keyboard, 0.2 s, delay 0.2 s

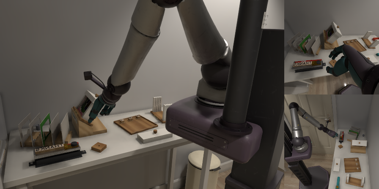R -188 341 783, -50 86 -1, -2 0 100, 34, tips 15 22 124, 23 71 125, 6 71 126, -10 40 66, -21 39 59. Base. Camera 533, 1 29 96, 100 -4 0

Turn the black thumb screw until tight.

-
